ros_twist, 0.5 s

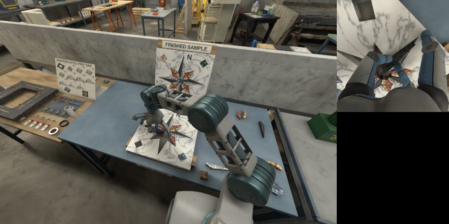R 430 403 54, 1 0 -100, 99 -13 1, 12, tips 0 -15 157, 98 0 156, 0 16 157, -97 0 156. Base. Camera 16 187 694, 65 21 -73, 30 -95 0

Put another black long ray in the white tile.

twist: {linear: {x: 0.005, y: 0.022, z: -0.008}, angular: {x: 0.00, y: 0.00, z: 0.05}}
gripper: {position: 0.000}
thumb: {thumb_x: 0.000, thumb_y: 0.000, thumb_z: 0.000}
index: {index_x: 0.000, index_y: 0.000, index_z: 0.000}
middle: {middle_x: 0.000, middle_y: 0.000, middle_z: 0.000}
ring: {ring_x: 0.000, ring_y: 0.000, ring_z: 0.000}
cmd_vel: {linear: {x: 0.000, y: 0.000}, angular: {z: 0.000}}
